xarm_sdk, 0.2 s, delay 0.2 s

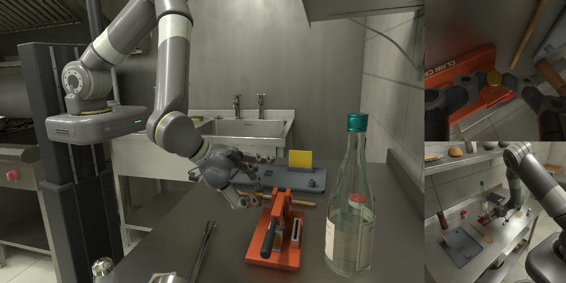R 622 41 72, 47 56 -68, -20 82 53, 14, tips 0 -21 175, 30 96 176, 0 16 177, -30 101 174. Camera 902 -577 389, -53 81 -25, 84 53 -5
arm.set_servo_cartesian([621.7, 41.2, 72.0, 142.1, 29.8, 172.6])
arm.set_gripper_position(80)
arm.move_thumb(0.0, -21.2, 174.9)
arm.move_index(30.3, 96.2, 176.0)
arm.move_middle(0.0, 16.5, 177.3)
arm.move_ring(-30.3, 101.4, 174.3)

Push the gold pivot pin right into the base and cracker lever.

arm.set_servo_cartesian([631.7, 43.2, 71.5, 142.1, 29.9, 172.6])
arm.set_gripper_position(0)
arm.move_thumb(0.0, 2.6, 163.9)
arm.move_index(30.3, 95.8, 176.2)
arm.move_middle(0.0, -20.7, 156.3)
arm.move_ring(-30.3, 107.5, 170.1)
